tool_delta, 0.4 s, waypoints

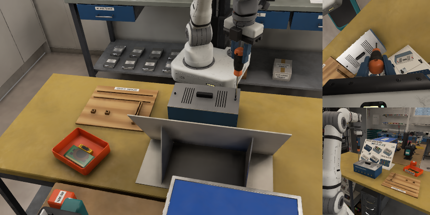R 211 558 837, 0 100 -1, 67 -1 -74, 31. Camera 1712, -5 67 74, 100 7 0

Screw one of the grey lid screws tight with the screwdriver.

R500500508500500462469
